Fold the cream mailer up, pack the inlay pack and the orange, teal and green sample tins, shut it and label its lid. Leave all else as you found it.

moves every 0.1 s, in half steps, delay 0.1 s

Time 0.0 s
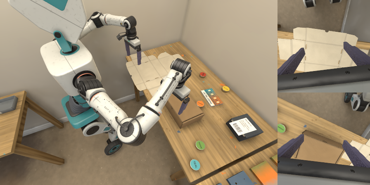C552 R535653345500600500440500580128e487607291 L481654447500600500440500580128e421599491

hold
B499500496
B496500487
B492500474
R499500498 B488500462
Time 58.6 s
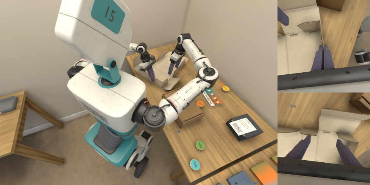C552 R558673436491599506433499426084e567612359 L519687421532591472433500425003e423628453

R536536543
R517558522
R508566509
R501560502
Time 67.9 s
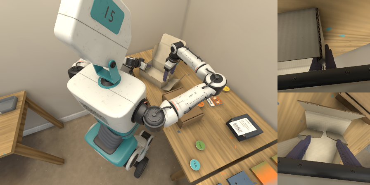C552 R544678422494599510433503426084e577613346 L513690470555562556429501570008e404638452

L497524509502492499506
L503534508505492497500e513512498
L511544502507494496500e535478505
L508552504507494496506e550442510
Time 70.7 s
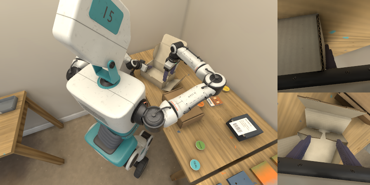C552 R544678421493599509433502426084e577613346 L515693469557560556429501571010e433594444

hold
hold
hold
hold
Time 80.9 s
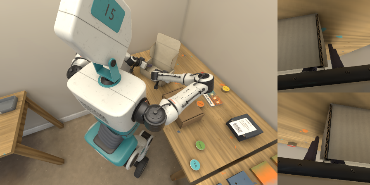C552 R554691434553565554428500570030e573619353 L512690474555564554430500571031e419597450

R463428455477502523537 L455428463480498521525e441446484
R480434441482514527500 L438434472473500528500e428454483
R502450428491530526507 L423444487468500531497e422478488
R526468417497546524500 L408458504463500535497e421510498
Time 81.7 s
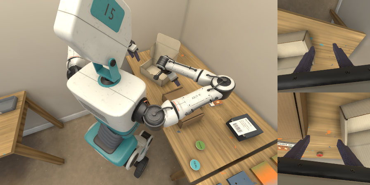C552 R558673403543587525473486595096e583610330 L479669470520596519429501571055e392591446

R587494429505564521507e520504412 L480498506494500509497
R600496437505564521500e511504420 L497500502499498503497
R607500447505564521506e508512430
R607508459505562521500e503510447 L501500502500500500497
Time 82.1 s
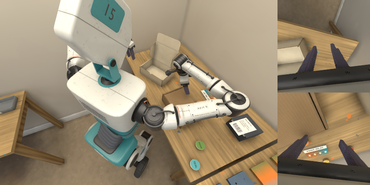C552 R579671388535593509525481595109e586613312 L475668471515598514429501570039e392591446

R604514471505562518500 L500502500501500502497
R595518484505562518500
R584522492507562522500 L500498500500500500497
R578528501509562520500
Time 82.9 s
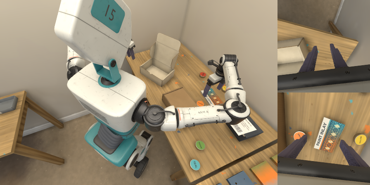C552 R617682384503600499595498532109e586618316 L475668471514598515429500571040e392591446

R514508503501510502500
L500500500
hold
R501500502 L500500500500500500497
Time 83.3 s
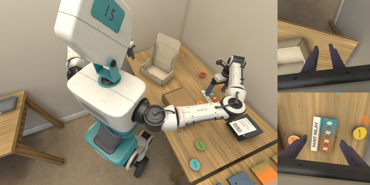C552 R620683384500600500597500523109e586619317 L475668471515598515429500571038e392591446

L500500500
hold
hold
L500500500500500500497
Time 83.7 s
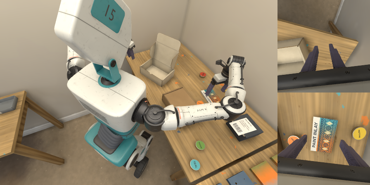C552 R620683385500600500597500523109e586619317 L475668471515598515429500571035e392591446

hold
R497500499 L499498498
hold
hold
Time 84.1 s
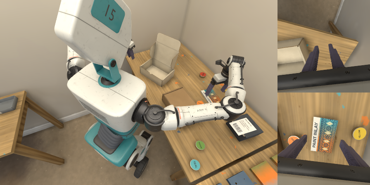C552 R620683384500600500597500523109e586619317 L474668471515598515429500571032e392591446

hold
R499520498
R499540498500502500500
R499546498e501512497
R499540498e501506497
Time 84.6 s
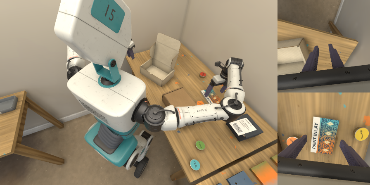C552 R620689384500600500597500522109e586621317 L474668471515598515429500571032e392591446

R499538498
R500536500
R501522502
hold
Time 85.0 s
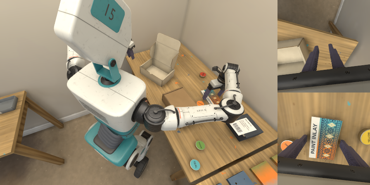C552 R619697384500600500597500522109e586623317 L474668471514598515429500571032e392591446

hold
R500500500500500500497
R500500500
hold
R500500500500500500497
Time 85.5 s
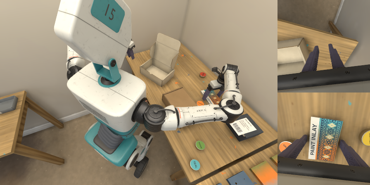C552 R620697384500600500597500522106e586623317 L474668471515598515429500571032e392591446

hold
R500500500500500500497
hold
R500500500500500500497
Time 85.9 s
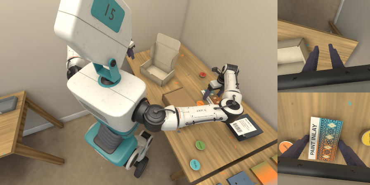C552 R620697384500600500597500522100e586623317 L474668471515598515429500571032e392591446

hold
R500500500501500502497
hold
R500500500500500500497
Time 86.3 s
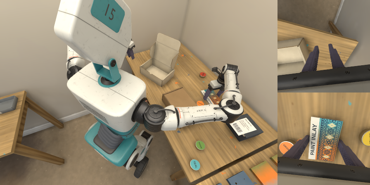C552 R619697384500600500597500522094e586623317 L474668471515598515429500571032e392591446

hold
R500500500500500500497
hold
R500500500500500500497
hold
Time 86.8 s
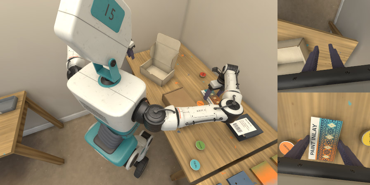C552 R619697384500600500597500522088e586623317 L474668471515598515429500571032e392591446

R500500500500500500497
hold
R500500500500500500497
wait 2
R500462500
R500420500
R500394500
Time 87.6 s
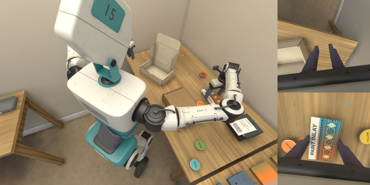C552 R620691384500600500597500522088e586622317 L475668471514598515429500571032e392591446

R500390500
R500404500e497460509
R498428501e496466508
R500462500
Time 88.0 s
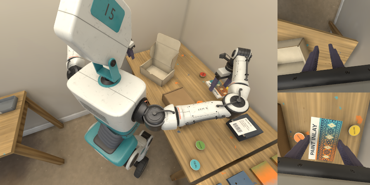C552 R619668384500600501597500522088e585612318 L474668471515598515429500571032e392591446

hold
R500500500
hold
R494502502500498500500
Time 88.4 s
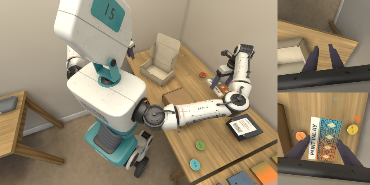C552 R619666384500600500597500522088e585612318 L474668471514598515429500571032e392591446

R462510511499488498500
R425518517498478497500
R399516508498474497500 L498500501
R385506491497472499500
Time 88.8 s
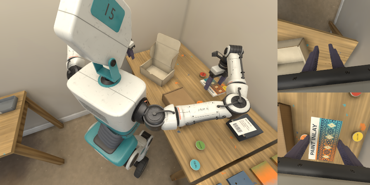C552 R605669386502600499593498536088e586614315 L474668471515598515429500571032e392591446

R384494467498474501500
R387484451499478503500e500494442
R387478458501480504500
R387480482501480504500
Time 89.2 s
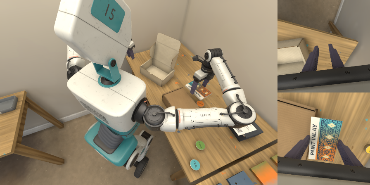C552 R583667379503600499586498550088e586613307 L474668471514598515429500571032e392591446

R397492526501484504500
R409504569499488503500
R422512596499490503500e488488612
R432514606499492503500e477488619
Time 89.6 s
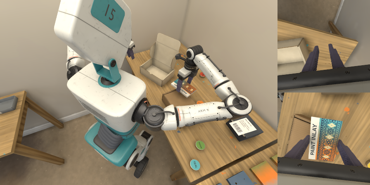C552 R559667391501600500579499561088e585611322 L474668471514598515429500571032e392591446

R435514607501494502500
R436514609503492501500
R438516609503492501500
R438516609503492501500
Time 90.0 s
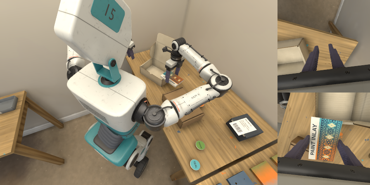C552 R546670412500600499576500565088e579611341 L474668471514598515429500571032e392591446

R438516609503492501500e430502600
R440518608502492499500e420504595
R447540596502494499500e423518579
R456564578503496501500e434528559
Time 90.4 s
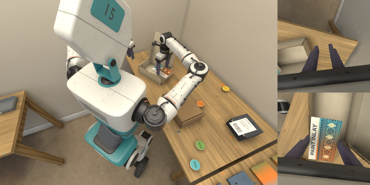C552 R533674435500600499572501569088e563612364 L474668471514598515429500571032e392591446

R477578545503496501500
R492598520
R499620513
R506504508501502497500
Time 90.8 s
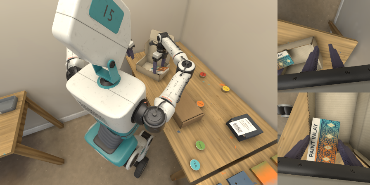C552 R528679441495600494570508571088e552615374 L474668471515598515429500571032e392591446

R506504508503502498500
hold
hold
L503500501
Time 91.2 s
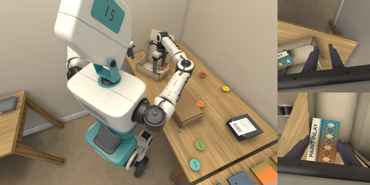C552 R528679442495600494570508571088e551616374 L474668471515598515429500571032e392591446

hold
R500500514505498497500
R488488539508492494500
R474496561509488492500
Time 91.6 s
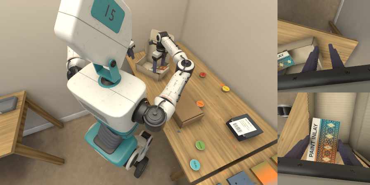C552 R527679444496600496569506572088e551615374 L475668471514598515429500571032e392591446

R470526566509486492500
R474554551508490494500 L497500499
R485578532507496496500
R491596526
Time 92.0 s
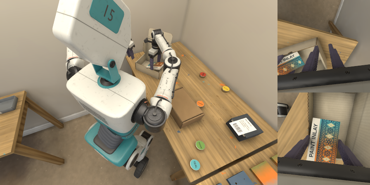C552 R522679454499600498562502578088e534616382 L474667470515598515429500571032e392591446

R503506508500500500500
hold
hold
R506508508 L503496498
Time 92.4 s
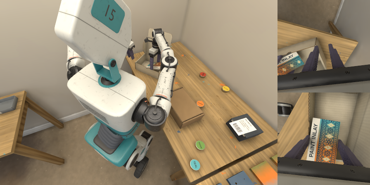C552 R522679454498600495562505578088e533616383 L474668471515598515429500571032e391591446

R506508508505502497500
R506508506
hold
R506504506
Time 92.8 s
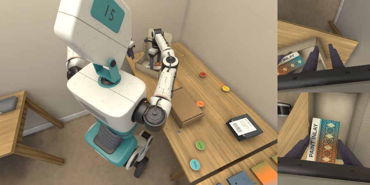C552 R522679454498600496562504578088e534616382 L474668471515598515429500571032e392591446

R506490506
R505474504503500498500
R502468503509492499500
R500474507516486502500 L500498500
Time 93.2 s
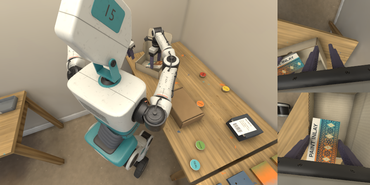C552 R522675455499600498561502579088e534615382 L475668471515598515429500571032e392591446

R496488522517494510500
R489498537515504519500
R482506541515504522497
R482506538516500520500
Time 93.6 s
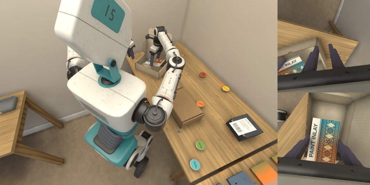C552 R520673461488599512559498581088e540615380 L475668471515598515429500571032e392591446

R490504524511500512500
R498502508503500505500
hold
hold
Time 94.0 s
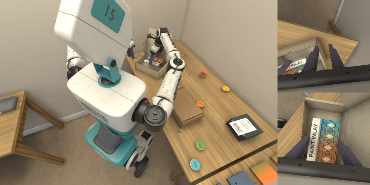C552 R519674465482597516559498581088e541617380 L475668471515598515429500571032e392591446

hold
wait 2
R490524500495500496500
R484548501489498495500
R485562503489498491500
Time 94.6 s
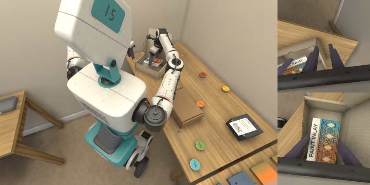C552 R517679465483598512558500581088e536619382 L475668471514598515429500571032e392591446

R492564503492500488500
R496556501
R500546500499500498500
R503538501
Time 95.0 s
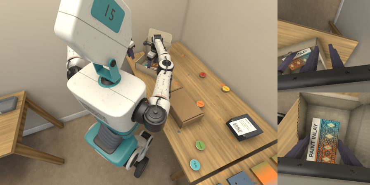C552 R516692465488599508558500581088e528624384 L475668471514598515429500571032e392591446

R500532500500500500512
R499522498
hold
hold
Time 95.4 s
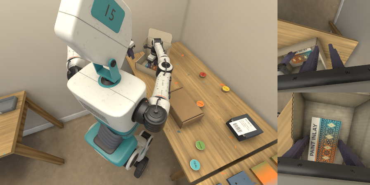C552 R516696465488599508558500581100e528627384 L475668471515598515429500571032e392591446

hold
hold
R501454502
R501410502e501446502 Le500498500
R500394500
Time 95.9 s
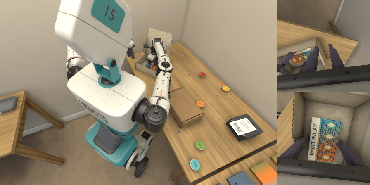C552 R516689465488599508558500581100e528621385 L475668471514598515429500571032e392591446

R501404494499498498494 L501500502500498500506
R506440477498488494500 L510502508500490500500
R514474457498480489500 L522502514500480500500
R519490446495476486491 L528502517500476500500
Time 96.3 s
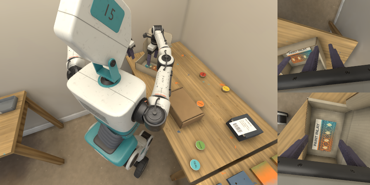C552 R517672462492599507553499585094e535613382 L476668472514598515425500566032e395590447

R526490432496472483500 L542506523500482500500
R538486414494464480500e586480452 L560512532
R554486405495464482497e587476443 L565518531
R568486404495472486500 L546526525502500499500
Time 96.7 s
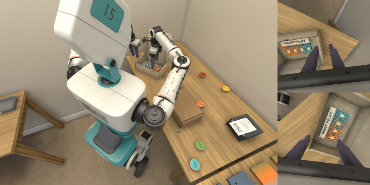C552 R524670445505600504531495595085e553610372 L487670478512598516419500558038e409592449

R576488405497480488497 L526544516
R581488409498482489500 L510572508
R585492411496482491500 L501572502502500499462
R585494411496482491500e564496409 L498538501
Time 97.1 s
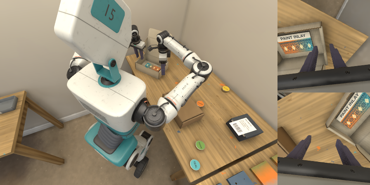C552 R541667424513599505515493599082e571609354 L492682481512598516419500558038e414598451

R585498411497482492495e556494404
R584504410496480491500
R584510410497480488500
R583516412497480488500 L500500500
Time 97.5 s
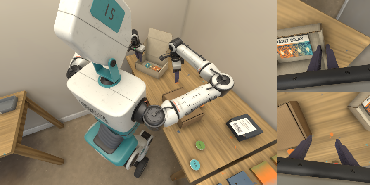C552 R560667405520598506499494600077e582609331 L492685481512598517419500558009e413598451

R582522411497480488500
R579526410497478488500
R576528413497478488500e504516388 L504500488
R576532415495480489500 L511500463e508486494
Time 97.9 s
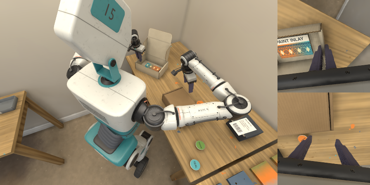C552 R578672385528596509482496598077e586614305 L492685481512598517419500558009e414598451

R567528424496482491500 L520500441500502500500e514480493
R552524438497486492500 L523500424
R534516460498490494500 L525500416
R517506482 L527500414500502500500
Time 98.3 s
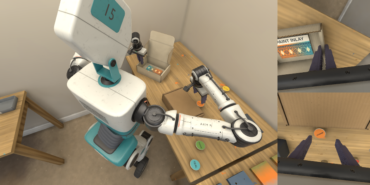C552 R591678369533594511469499595077e583618287 L496685467512598517419500558009e418594449

R505500497499500498500 L526500420
L521500431498502501500
L515500451498502501525
L508500476
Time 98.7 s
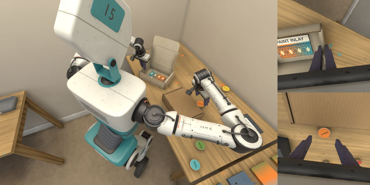C552 R592678368534594511468500595077e583618287 L501685452512598517419500559009e423592447

L501500494500502500500
hold
hold
hold
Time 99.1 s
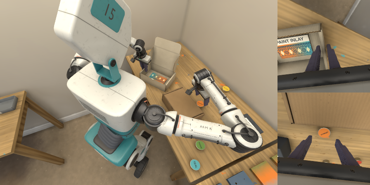C552 R592678368534593511469500595077e583618287 L502684449513598517420500560034e424591447

hold
hold
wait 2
L500482500500500500503e497486495
L499440498e487468487
